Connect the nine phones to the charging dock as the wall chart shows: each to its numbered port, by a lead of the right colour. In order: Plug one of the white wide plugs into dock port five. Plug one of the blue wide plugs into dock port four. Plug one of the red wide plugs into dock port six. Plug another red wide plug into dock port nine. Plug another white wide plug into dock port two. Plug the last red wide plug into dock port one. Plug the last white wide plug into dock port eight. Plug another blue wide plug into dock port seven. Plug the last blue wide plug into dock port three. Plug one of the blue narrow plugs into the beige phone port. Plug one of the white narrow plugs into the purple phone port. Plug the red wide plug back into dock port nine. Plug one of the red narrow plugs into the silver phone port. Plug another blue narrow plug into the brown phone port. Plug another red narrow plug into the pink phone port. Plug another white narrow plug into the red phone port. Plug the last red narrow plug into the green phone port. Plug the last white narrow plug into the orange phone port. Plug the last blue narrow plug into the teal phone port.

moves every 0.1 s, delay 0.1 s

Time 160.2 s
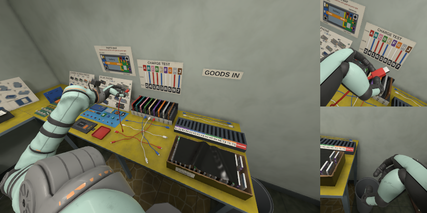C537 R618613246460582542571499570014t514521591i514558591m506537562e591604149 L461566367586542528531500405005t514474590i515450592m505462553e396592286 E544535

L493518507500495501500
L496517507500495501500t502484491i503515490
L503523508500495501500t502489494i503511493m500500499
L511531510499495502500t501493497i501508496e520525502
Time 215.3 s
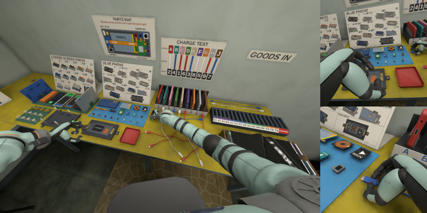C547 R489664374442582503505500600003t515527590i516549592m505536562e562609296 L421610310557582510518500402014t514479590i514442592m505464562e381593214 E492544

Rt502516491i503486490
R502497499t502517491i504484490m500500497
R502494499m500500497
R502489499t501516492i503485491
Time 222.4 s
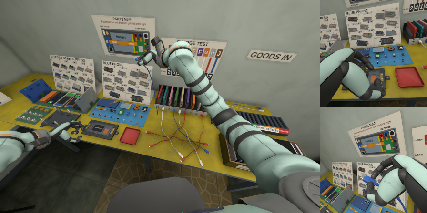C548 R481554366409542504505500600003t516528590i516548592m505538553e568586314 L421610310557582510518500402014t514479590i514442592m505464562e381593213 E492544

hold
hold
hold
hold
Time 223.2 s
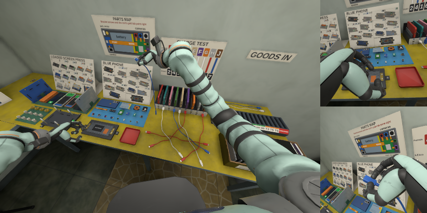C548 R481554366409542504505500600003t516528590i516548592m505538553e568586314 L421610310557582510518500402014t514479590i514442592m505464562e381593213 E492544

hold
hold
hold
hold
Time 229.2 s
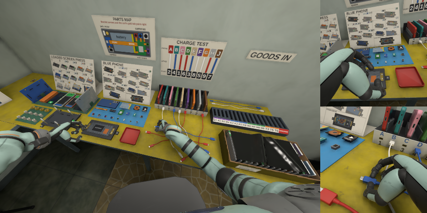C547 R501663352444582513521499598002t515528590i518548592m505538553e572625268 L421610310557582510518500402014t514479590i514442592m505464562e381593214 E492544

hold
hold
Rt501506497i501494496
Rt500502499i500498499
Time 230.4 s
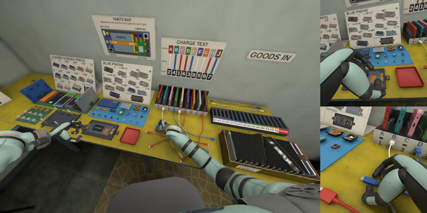C547 R501663352444582513521499598013t514521590i515556592m505537556e571625268 L421610310557582510518500402014t514479590i514442592m505464562e381593214 E492544

R501497499i499501500m500500505
R501489499500501500500
R500480496500502501500
R497477487500502501500m500500501e504501497
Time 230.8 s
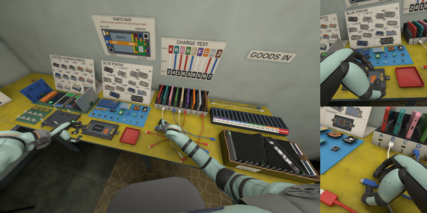C547 R501660351444582513522500597014t515521590i514558592m505536561e571625268 L420610310557582510518500402014t514479590i514442592m505464562e381593214 E492544

R493478479500502500500e504502494
R493482476500502500500e499504489
R493486478500502500500e499503489
R494489482e500501494
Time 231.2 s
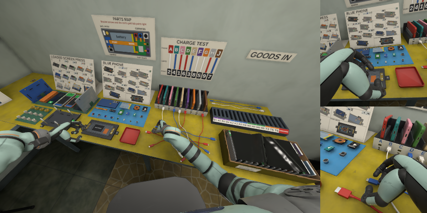C547 R498651342445582515526500597013t515521590i514558592m505536562e572626263 L421609310557582510518500402014t514479590i514442592m505464562e381593214 E492544

R496492487499501500500e501501497
R499496493e501500499
hold
hold
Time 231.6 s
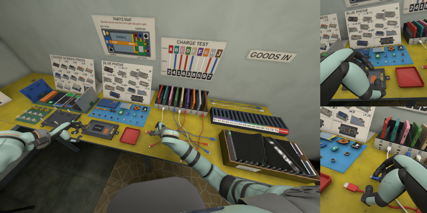C547 R497650339445582515527500596014t515521590i514558592m505536562e572627263 L421610310557582510518500402014t514479590i514442592m505464562e381593214 E492544

R501499499
R503497498
R512491497
R524485497
R536479495
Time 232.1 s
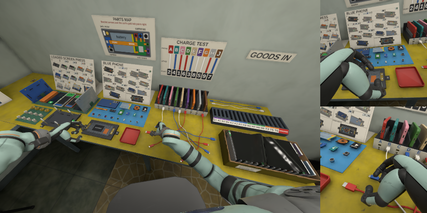C547 R500648338445582515527500596014t515521590i514558592m505536562e576626261 L421610310557582510518500402014t514479590i514442592m505464562e381593214 E492544

R544476493e536494491
R549477493500499500500
R552480493
R553485493
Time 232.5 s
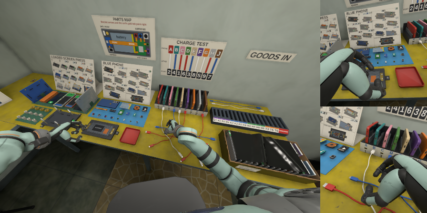C547 R517639336445582515526500596014t515521590i514558592m505536562e588624258 L421610310557582510518500402014t514479590i514442592m505464562e381593214 E492544

R554488492e548478483
R554491492e549472481
R554493492
R555494492501499500500
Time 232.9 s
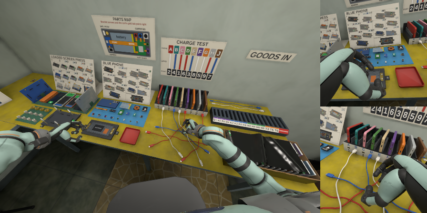C547 R543634332445582515526500597014t515521590i514558592m505536562e613611248 L420610311557582510518500402014t514479590i514442592m505464562e381593214 E492544

R555495492
R555495493500500500500
R553495493
R549495493
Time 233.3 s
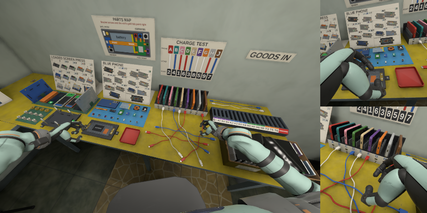C547 R564632330444582514525500597014t515521590i514558592m505536562e625597240 L420610311557582510518500402014t514479590i514442592m505464562e381593214 E492544

R544495494
R536496495
R527497496500500500500
R514498498
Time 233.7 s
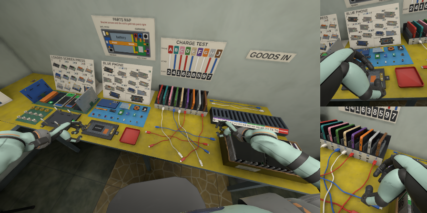C547 R583631327444582514525500597014t515521590i514558592m505536562e634579234 L420610311556582510518500402014t514479590i514442592m505464562e381593214 E492544

hold
R500498500
hold
hold
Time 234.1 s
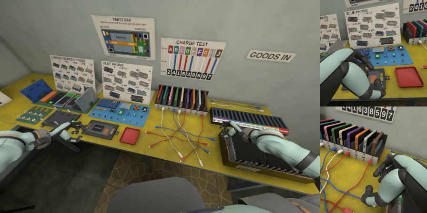C547 R587630326444582514525500597014t515521590i514558592m505536562e636575233 L420610311556582510518500402014t514479590i514442592m505464562e381593214 E492544

B501505500
B504514499
B507524499
B510533499
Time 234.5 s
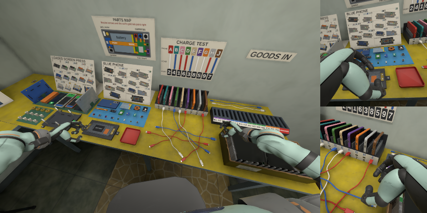C547 R586631327444581514525500597014t515521590i514558592m505536562e633575234 L420609311556582510518500402014t514479590i514442592m505464562e378593214 E492544

B512542499
B515550498
B516555497
B517559497
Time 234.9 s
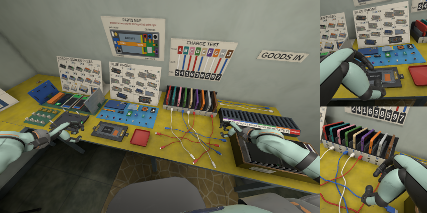C547 R586630327444582514525500597014t515521590i514558592m505536562e635575233 L420610311556582510518500402014t514479590i514442592m505464562e380593214 E492544

B518563498
B519565498
B519564497
B519562497
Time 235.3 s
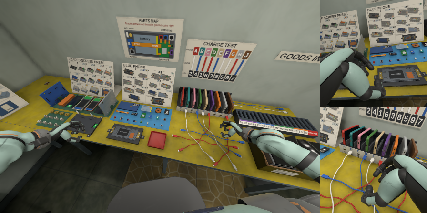C547 R587631327444582514525500597014t515521590i514558592m505536562e635575233 L420609311556582510518500402014t514479590i514442592m505464562e380593214 E492544

B517559498
B516554498
B514548498
B512541498
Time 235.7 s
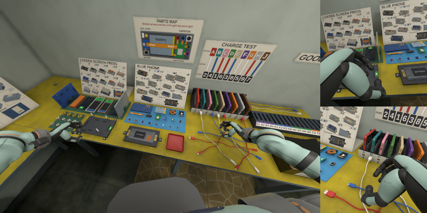C547 R587630326444582514525500597014t515521590i514558592m505536562e637575233 L421610311557582510518500402014t514479590i514442592m505464562e382593214 E492544

B509532499
R503500499 B507523499
B504513499
hold
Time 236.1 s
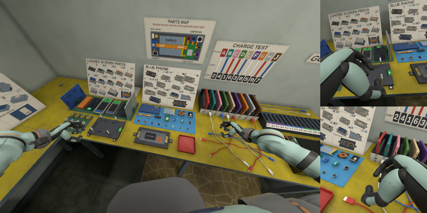C547 R588630326445582514525500597014t515521590i514558592m505536562e637575233 L421610311557582510518500402014t514479590i514442592m505464562e382593214 E492544

hold
hold
hold
hold
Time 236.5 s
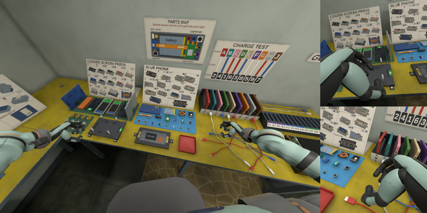C547 R587631327444582514525500597014t515521590i514558592m505536562e635575233 L420609311556582510518500402014t514479590i514442592m505464562e380593214 E492544

hold
hold
hold
hold
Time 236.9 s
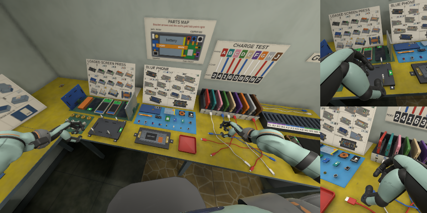C547 R587630326444582514525500597014t515521590i514558592m505536562e636575233 L420610311557582510518500402014t514479590i514442592m505464562e381593214 E492544

E495499
E474493
E442485
E412478
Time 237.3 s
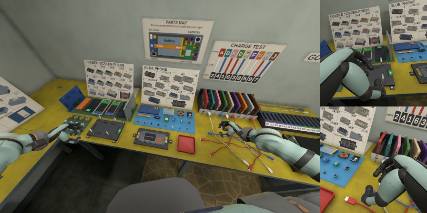C547 R581631331443582511519500598014t515521590i514558592m505536562e635575241 L416610305556582513523500403014t514479590i514442592m505464562e382593207 E489544

E394474
E396474
E417479
hold
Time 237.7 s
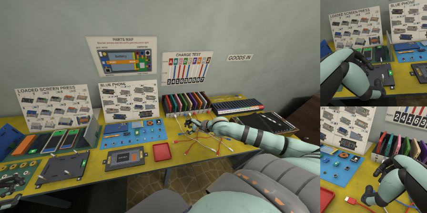C541 R539632352443582489482500598014t515521590i514558592m505536562e623577288 L395612267547582533558500418014t514479590i514442592m505464562e400595162 E467538

hold
hold
hold
hold
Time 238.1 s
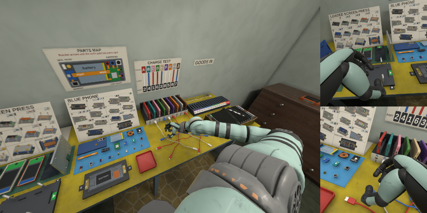C538 R519633356446582480465500594014t515521590i514558592m505536562e612578307 L391612247541582540571500429014t514479590i514442592m505464562e413596145 E457536

hold
hold
R500508499
R499519499
R499528499
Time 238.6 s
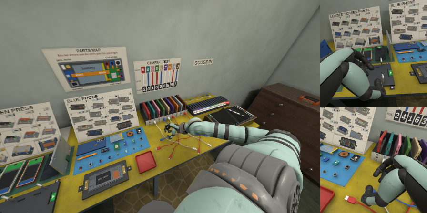C538 R518636355446582480465500594014t515521590i514558592m505536562e611579307 L391612247540582541571500429014t514479590i514442592m505464562e414596145 E457536

R500533499500499500500
R500533498
R500530498
R500525499
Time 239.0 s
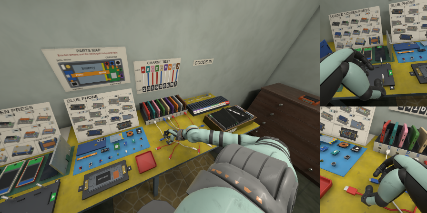C538 R518652355446581479464500593014t515521590i514558592m505536562e607590305 L391612247540582541571500429014t514479590i514442592m505464562e413596145 E457536

R500519499
R500510499
hold
hold
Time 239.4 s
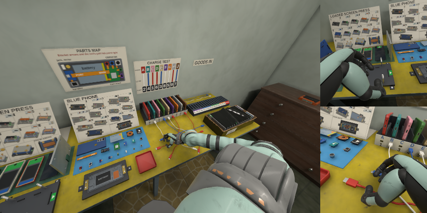C538 R518658355446582479464500593014t515521590i514558592m505536562e606593305 L391612247540582541571500429014t514479590i514442592m505464562e414596145 E457536

hold
hold
hold
R499499500
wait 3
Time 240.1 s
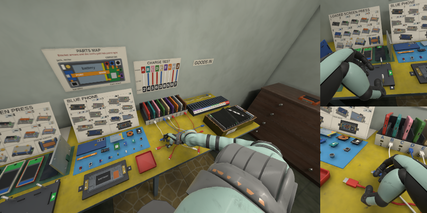C538 R517658355446582479464500593014t515521590i514558592m505536562e606593305 L391612247541582541571500429014t514479590i514442592m505464562e414596145 E457536

R491504496500498500500
R483509492501496499500
R482513492501495499500
R484514493500496500500
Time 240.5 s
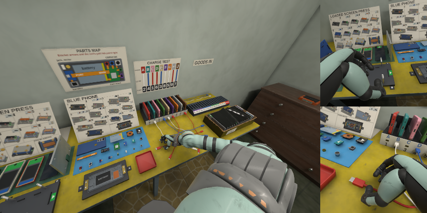C538 R513661353448582478461500592014t515521590i514558592m505536562e603596305 L391612247540582541571500429014t514479590i514442592m505464562e413596145 E457536

R490513496
R496510498
hold
hold
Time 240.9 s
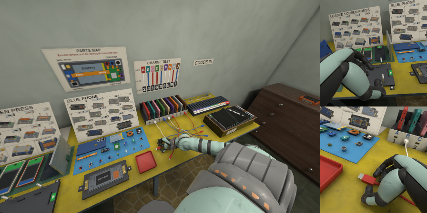C538 R509666351448582476458500591013t515521590i514557591m505536562e599601306 L391612247541582541571500429014t514479590i514442592m505464562e414596145 E457536

Rt500502500i500497500
Rt500505500i501495500
hold
Ri501495500
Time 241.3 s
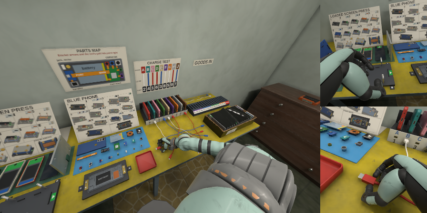C538 R509667351448582476458500591009t515524590i515554591m505536562e599601306 L391613247541582541571500429014t514479590i514442592m505464562e414596145 E457536

R500500500i500495500
Rt499502500
Rt499500499i500498499
Rt500508496i501492495m500500498
Rt501514493i503486492m500500497
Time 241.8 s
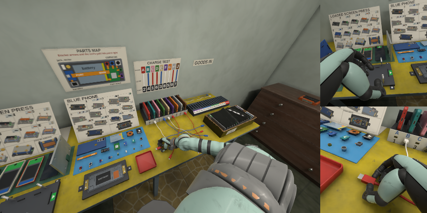C538 R509667351448582476458500591006t515525590i515551592m505536562e599601306 L391613247541582541571500429014t514479590i514442592m505464562e414596145 E457536

Rt501516492i503485491
R501499499t502517492i504484491m500500497
R501496500m500500497
R501492500t502517491i504483490
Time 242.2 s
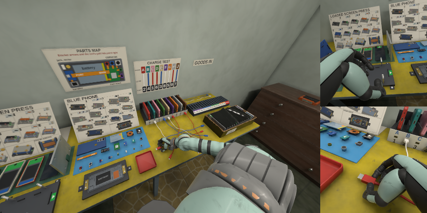C538 R509667351448582476458500591005t515526590i515550591m505536559e599601306 L391612247541582541571500429014t514479590i514442592m505464562e414596145 E457536

R502486501t501516492i503485491m500500497
R504482501t500512494i502489493
R505481502t500508496i502492495m500500498
R506483503m500500498
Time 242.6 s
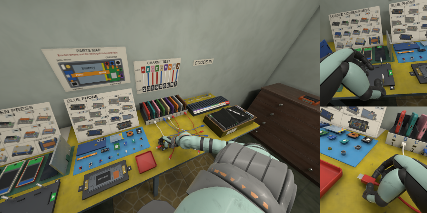C538 R510662351448582476458500591005t515526590i515550592m505536555e601598306 L391612247541582541571500429014t514479590i514442592m505464562e414596145 E457536

R505489501m500501498
Ri501492496
R500498500
hold
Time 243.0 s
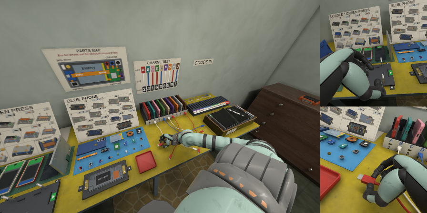C538 R512657352448582476458500591005t515526590i516550592m505537553e603595307 L391612247541582541571500429014t514479590i514442592m505464562e414596145 E457536

R500497499
R497490498499500503500
R494482497497500506500
R493478496496500508500
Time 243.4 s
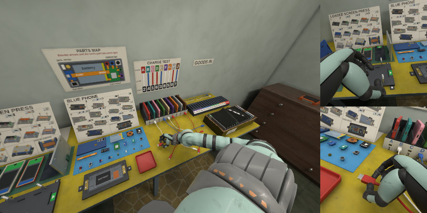C538 R511656352447581476458500591005t515526590i515550592m505537553e604594307 L391612247541582541571500429014t514479590i514442592m505464562e414596145 E457536

R492476496496500509500
R494475496496500508500
R495472497497500507500
R494464497497501508500
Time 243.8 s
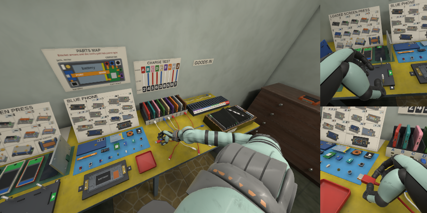C538 R507644350437572471459500591005t515526590i515550592m505537553e606586310 L391612247541582541571500429014t514479590i514442592m505464562e414596145 E457536

R494456496496502509500
R494451496496503510500t501510496i502490495m500501500
R494449496496503511500t501512495i502489493
R495447496496503510500t501513494i503487492
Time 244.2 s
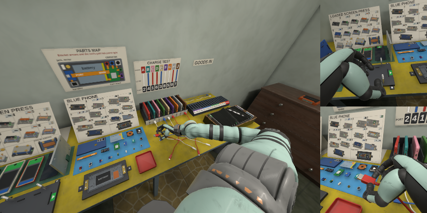C538 R505627349428562470461500592005t515526590i515550592m505537553e609581310 L391612247541582541571500429014t514479590i514442592m505464562e414596145 E457536

R497446497497504509500t501515492i503486490
R500446499498505507500t502517491i504484489
R502445500498505505500i504483489
R504445501499505504500
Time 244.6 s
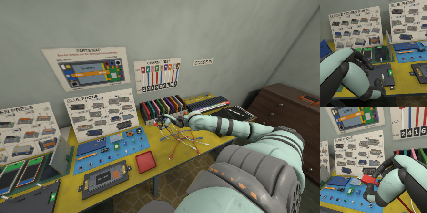C538 R504601348418551472468500595006t515526590i515550592m505538553e613573306 L391612247541582541571500429014t514479590i514442592m505464562e414596145 E457536

R506446502499506504500
R512449504499507504500
R518454506500507503500
R524462509500507503500
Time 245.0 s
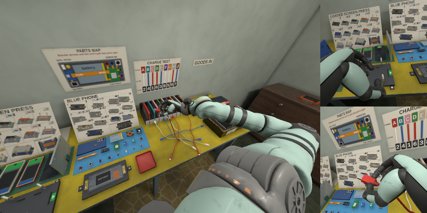C538 R506581350414547478475500597006t515526591i515550592m505538553e616568304 L391612247541582541571500429014t514479590i514442592m505464562e414596145 E457536

R527469510500508503500
R529472511500508502500
R530474511500508502500e507503481
R535478514500509502500e505508481
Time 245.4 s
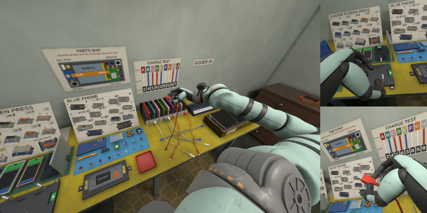C538 R517567354411544488486500599006t515526591i515550592m505538553e619564296 L391612247541582541571500429014t514479590i514442592m505464562e413596145 E457536

R541484516500510501500e503519480
R546492518500510501500e501521480
R547501519500510500500e502516479
R540511519500509500500
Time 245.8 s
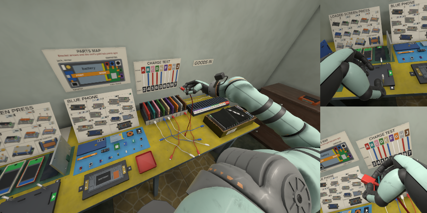C538 R535560361409542501501500600006t515526591i515550592m505538553e621571288 L391613247540582541571500429014t514479590i514442592m505464562e414596145 E457536

R529517518500507500500
R517520516500506500500
R508520515500506499500
R503518514500506499500
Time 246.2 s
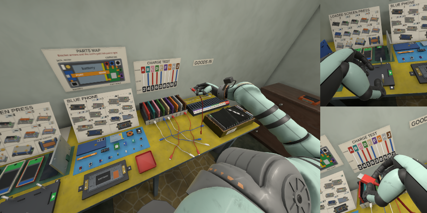C538 R549568370410542512513500599006t515526591i515550592m505538553e620578283 L391612247540582541571500429014t514479590i514442592m505464562e413596145 E457536

R501518514500506499500
R493525513500506499500t501516491i503485490
R484533511499506498500t501514493i503487492m500500499e491519510
R474537509499507496500t501515492i503486490e485528514
